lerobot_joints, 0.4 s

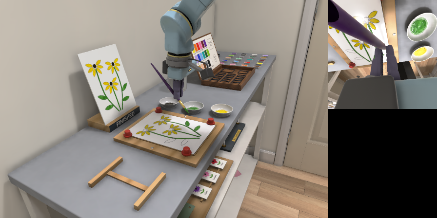R joints -29 43 -25 97 11 48 -19, 601 112 96, 8 -1 -100, 0 -100 1, 7. Torso joints 503. Camera 304 664 355, 48 -76 -44, -86 -51 -5
{"j1.pos": -28.7, "j2.pos": 42.6, "j3.pos": -24.8, "j4.pos": 97.2, "j5.pos": 10.6, "j6.pos": 47.8, "j7.pos": -19.4, "grip.pos": 10, "t1.pos": 503.4}

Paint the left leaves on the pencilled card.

{"j1.pos": -40.0, "j2.pos": 43.7, "j3.pos": -26.4, "j4.pos": 97.4, "j5.pos": 12.2, "j6.pos": 47.5, "j7.pos": -10.4, "grip.pos": 0, "t1.pos": 502.8}
